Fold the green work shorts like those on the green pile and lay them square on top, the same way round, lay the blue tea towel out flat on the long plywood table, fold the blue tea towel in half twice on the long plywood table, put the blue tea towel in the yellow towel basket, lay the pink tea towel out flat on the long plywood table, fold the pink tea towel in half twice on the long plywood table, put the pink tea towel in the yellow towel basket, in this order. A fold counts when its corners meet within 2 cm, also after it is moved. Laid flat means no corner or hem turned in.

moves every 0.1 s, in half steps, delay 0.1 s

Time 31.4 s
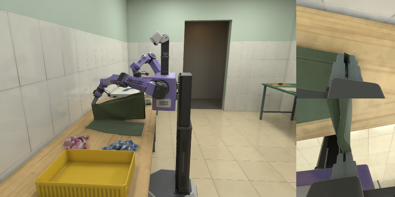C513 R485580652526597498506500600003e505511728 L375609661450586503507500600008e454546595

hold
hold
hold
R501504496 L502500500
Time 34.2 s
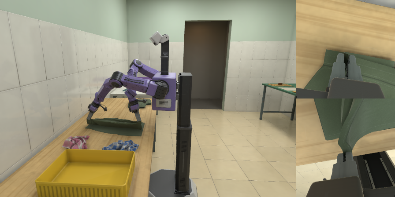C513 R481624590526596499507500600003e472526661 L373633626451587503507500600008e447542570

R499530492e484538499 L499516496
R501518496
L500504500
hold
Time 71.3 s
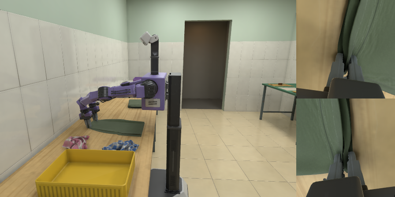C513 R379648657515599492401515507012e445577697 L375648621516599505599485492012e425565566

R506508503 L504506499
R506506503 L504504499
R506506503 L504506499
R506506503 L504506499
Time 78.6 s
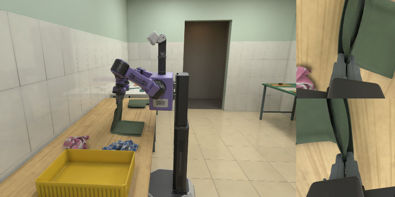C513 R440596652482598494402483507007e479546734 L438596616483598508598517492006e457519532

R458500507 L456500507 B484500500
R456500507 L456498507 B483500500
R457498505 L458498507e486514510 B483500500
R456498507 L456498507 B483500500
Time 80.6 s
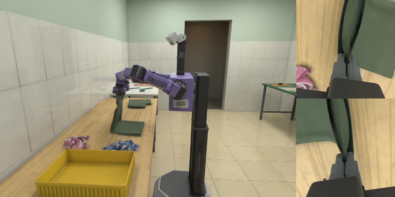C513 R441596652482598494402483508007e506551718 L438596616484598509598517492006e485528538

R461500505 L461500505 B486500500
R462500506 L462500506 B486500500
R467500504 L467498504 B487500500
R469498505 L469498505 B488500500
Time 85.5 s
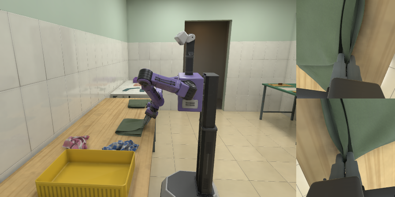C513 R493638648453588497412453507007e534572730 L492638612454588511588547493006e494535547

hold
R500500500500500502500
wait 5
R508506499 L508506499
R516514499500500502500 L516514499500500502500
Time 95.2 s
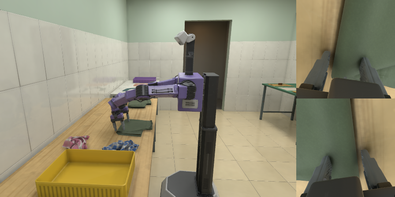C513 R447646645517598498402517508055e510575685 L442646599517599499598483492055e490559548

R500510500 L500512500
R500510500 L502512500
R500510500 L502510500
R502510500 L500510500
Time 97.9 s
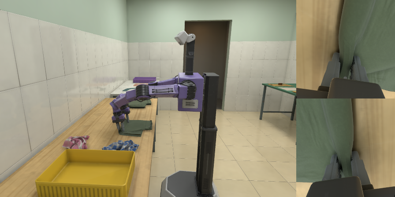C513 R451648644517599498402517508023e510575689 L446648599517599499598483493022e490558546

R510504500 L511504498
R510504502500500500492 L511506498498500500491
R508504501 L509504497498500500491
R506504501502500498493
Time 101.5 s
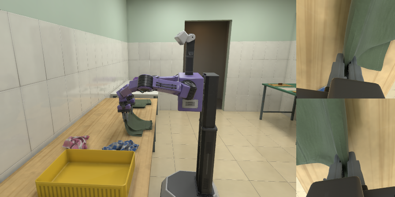C513 R460627644509600499401509508012e513563704 L455627598509600499599491492010e494541534

hold
R506488501 L506488499500500502500
R514476500500500502500 L513476498
R527452498501500504500 L525452498499500504500
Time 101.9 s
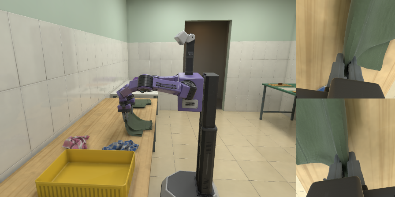C513 R461626644509600499401509508012e514562705 L456626598509600499599491492010e495541533

R537428496e513460529 L537428498501500504500e511472486
R545406498501500504500e515448529 L545406500501500506500e530444469
R547394496501500504500e518442527 L547392498501500506500e536438468
R541386497501500506500e518434523 L543386497501500506500e539432474
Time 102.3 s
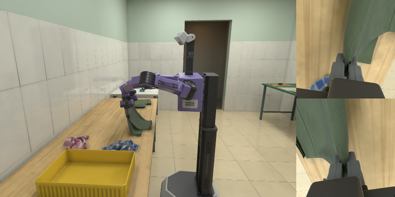C513 R466616643506600499400506508012e515557708 L460616598506600500599494492010e497536530

R535382496501500506500e517432517 L537382498499500506500e540436478
R527376497e517430509 L529378499e540440482
R523374498501500504500e518428503 L522376500499500504500e539444488
R518372499e516428499 L518372499499500504500e538448492
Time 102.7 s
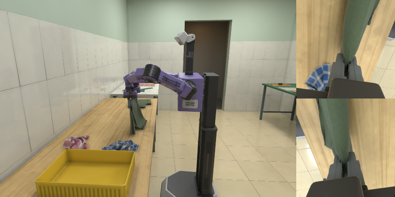C513 R471598643503600500400503508012e518547711 L466598598503600500600497492010e503526526

R516370499501500504500e517428493 L516370499499500504500
R513372498 L513372498499500504500
R510378500 L510378500
R506400499500500502500 L506400499500500502500
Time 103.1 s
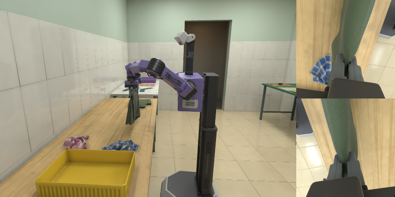C513 R473578643501600500400501508012e521536711 L468578597501600500600499492010e509518525

R504426501 L504426501
R502456500 L500456500
hold
hold
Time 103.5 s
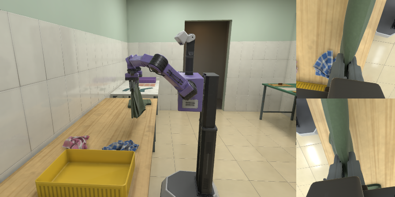C513 R474567643500600500400500508012e523528709 L469567597500600500600500492010e513512526

hold
hold
hold
hold
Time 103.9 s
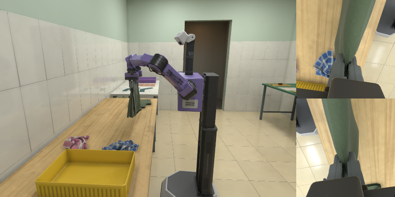C513 R474566643500600500400500508012e523527708 L468566597500600500600500492010e513512526

R500500500
hold
hold
hold
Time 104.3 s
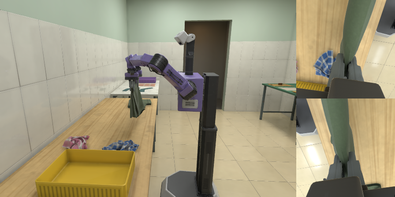C513 R474566643500600500400500508012e523527708 L468566597500600500600500492010e513512526

hold
hold
hold
hold
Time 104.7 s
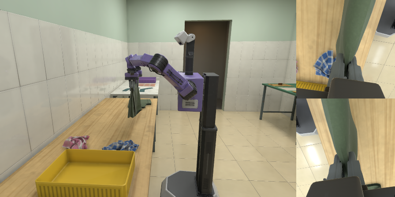C513 R474566643500600500400500508012e523528708 L468566597500600500600500492010e513512526

hold
hold
hold
hold
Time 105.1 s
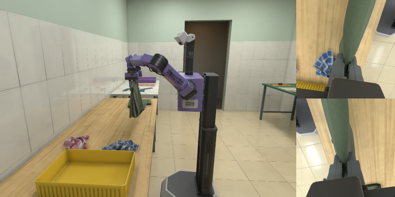C513 R474566643500600500400500508012e523528708 L469566597500600500600500492010e513512526

hold
hold
hold
hold
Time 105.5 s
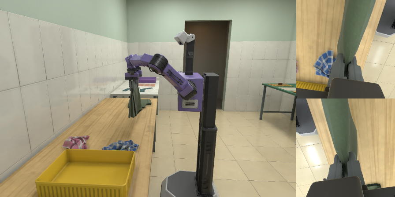C513 R474566643500600500400500508012e523528708 L468566597500600500600500492010e513512526

hold
hold
hold
hold
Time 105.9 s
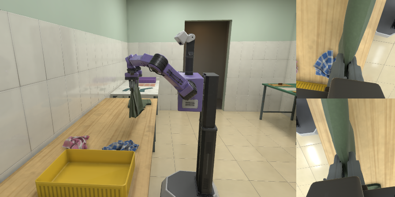C513 R474566643500600500400500508012e523528708 L468566597500600500600500492010e513512526

B500500497
B500500491
B500500483
B500500476
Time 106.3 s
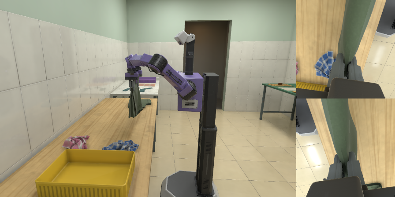C513 R474566644500600500400500509012e524528709 L468566599500600500600500491010e512512527

B500500468
R502498502 L502498502 B500500461
R502498502 L502498502 B500500454
B500500448
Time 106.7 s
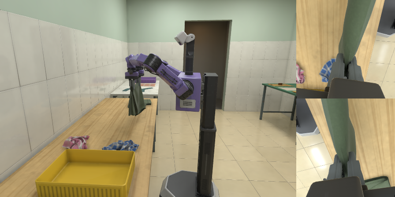C513 R478566655500600500402500519012e533528714 L468566611500600500598500481010e505512534

B500500442
L502500502 B500500437
B500500432
R502498502 B500500428
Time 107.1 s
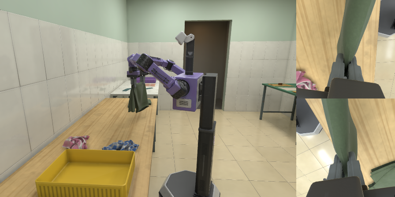C513 R487566674500600500407500536012e551527722 L469566633500600500593500464010e494512549

L502498500 B500500424
L502498500 B500500421
B500500418
L502498500502502500500 B500500415
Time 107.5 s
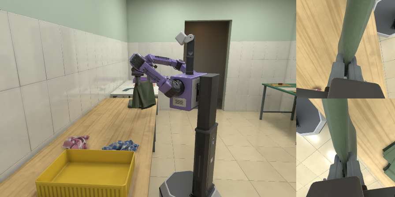C513 R504566696500600500417500556011e576527728 L477566659500600500583500444010e482512572

B500500414
B500500413
R502500498 B500500414
B500500414
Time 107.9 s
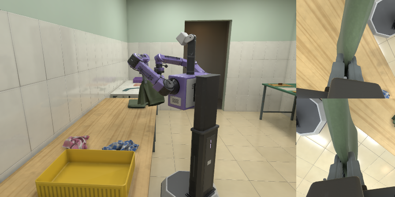C513 R528566714500600500434500575011e606527727 L493566686500600501566500425010e475512599

L500498498500500502500 B500500416
B500500417
B500500420
L500498498500500500500 B500500424
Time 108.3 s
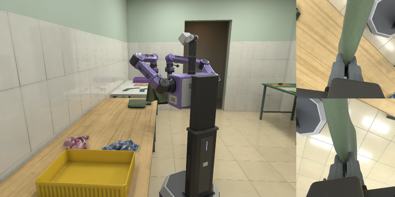C513 R558566727500600500457500590011e640528717 L517566709500600500543501410010e477512634

B500500429
B500500433
B500500437
B500500443
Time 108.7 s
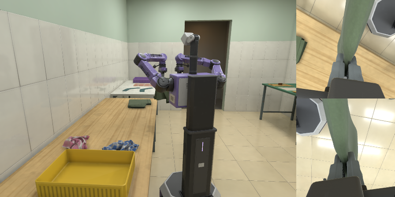C513 R580566730500600500474500597011e656528707 L535566720500600500526500403010e482512651

B500500450
L498500498 B500500456
B500500462
R498498500 B500500469
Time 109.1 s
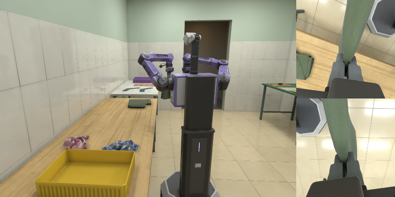C513 R597566730500600500488500599011e670528696 L552566726500600500512500401010e490512667

R498498500 B500500477
L496498499 B500500485
R496498499 B500500493
B502500498
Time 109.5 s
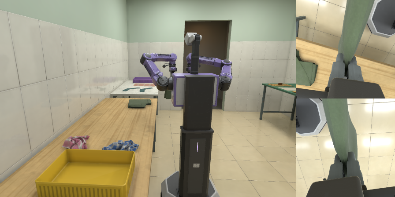C513 R604566730500600500494500600011e676528690 L559566729500600500505500400010e494512674

B506500500
B512500500
B519500500
B526500500
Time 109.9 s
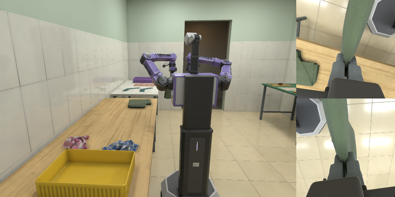C513 R604566734500600500494500600011e676527694 L558566733500600501505501400010e494512679

B532500501
B538500501
B544500500
B549500500
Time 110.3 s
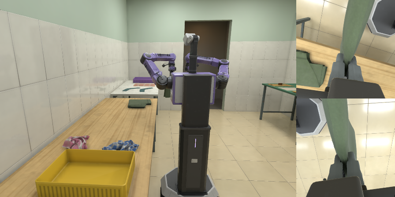C513 R604566749500600500494500600011e676527710 L558566748500600501505501400010e494512695

B553500500
B557500500
B562500500
B566500500
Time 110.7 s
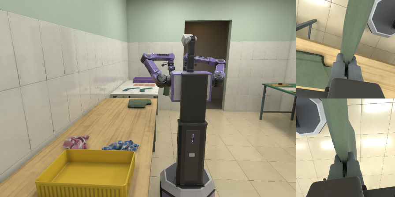C513 R604566774500600500494500600011e676527734 L559566772500600501505501400010e494512719

B568500500
B570500500
B573500500
B575500500
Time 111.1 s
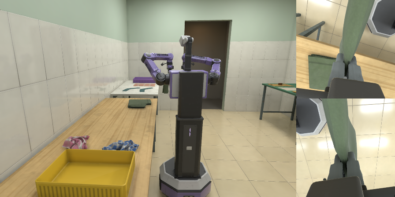C513 R604566800500600500494500600011e676527755 L559566798500600501505501400010e494512741

B575500500
B575500500
B575500500
B575500500
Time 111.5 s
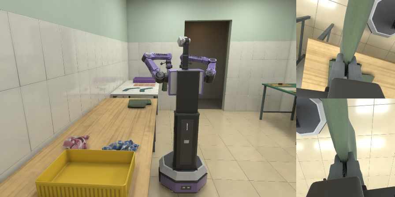C513 R604566832500600500494500600011e676527787 L559566831500600500505500400010e494512772

B573500500
B571500500
B569500500
B566500500
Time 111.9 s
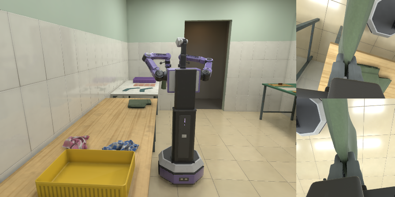C513 R605566863500600500494500600011e676527818 L559566861500600500505500400010e495512803

B562500500
B558500500
R501498496 B553500500
B548500500
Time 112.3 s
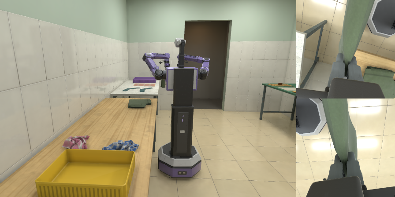C513 R605566891500600500494500600011e677527851 L559566890500600500505500400010e495512836

B543500500
B538500500
B533500500
B526500500
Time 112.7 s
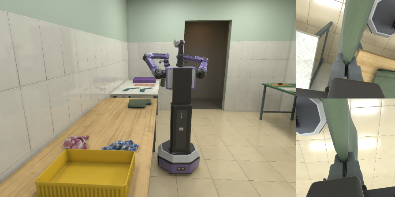C513 R605566906500600500494500600011e677527864 L560566905500600500505500400010e495512849

B520500500
B513500500
B507500500
B502500502
